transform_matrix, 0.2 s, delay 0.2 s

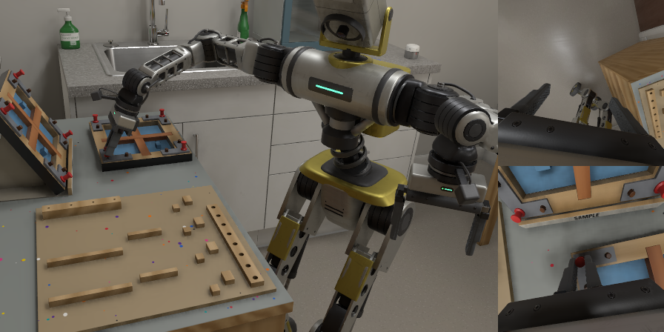R 355 -536 57, 37 -18 -91, -44 -90 0, 15. L 329 370 204, 0 0 -100, 42 -91 0, 110. Base. Camera 1069 597 671, -68 -58 -45, -67 74 6
right matrix: 0.819 -0.436 0.372 0.355 -0.396 -0.900 -0.182 -0.536 0.415 0.002 -0.910 0.057; gripper: 0.015
left matrix: 0.906 0.423 0.000 0.329 0.423 -0.906 0.000 0.370 0.000 0.000 -1.000 0.204; gripper: 0.110
base: 0.000 0.000 0.000

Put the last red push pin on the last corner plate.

right matrix: 0.822 -0.436 0.367 0.355 -0.399 -0.900 -0.174 -0.536 0.406 -0.003 -0.914 0.052; gripper: 0.025
left matrix: 0.906 0.423 -0.001 0.330 0.423 -0.906 0.001 0.369 -0.001 -0.001 -1.000 0.204
